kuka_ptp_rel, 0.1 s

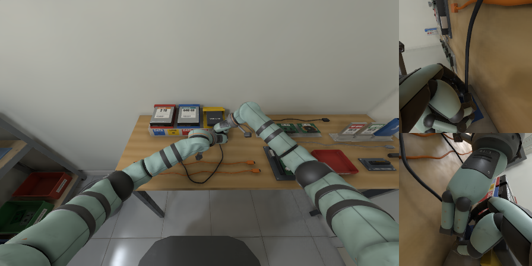R joints 56 30 -32 72 100 -84 -42, 588 -93 846, 23 2 -97, -4 100 1, 11, tips 14 23 91, 14 55 92, 5 37 53. L joints 55 13 -50 83 37 -52 -24, 576 -94 847, 75 0 -67, 0 100 0, 0, tips 15 -32 89, 16 -47 90, 5 -37 61. Torso joints 227. Base. Head 0 40. Camera 152 -1 1349, 67 0 -74, 0 -100 0

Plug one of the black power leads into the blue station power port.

R: PTP_REL {A1 0.28, A2 -0.18, A3 0.03, A4 -0.64, A5 0.09, A6 -0.03, A7 -0.31}
R: GRIP(0.0)
L: PTP_REL {A1 0.47, A2 -0.12, A3 -0.09, A4 -1.04, A5 0.37, A6 0.71, A7 -0.54}
L: GRIP(0.9)
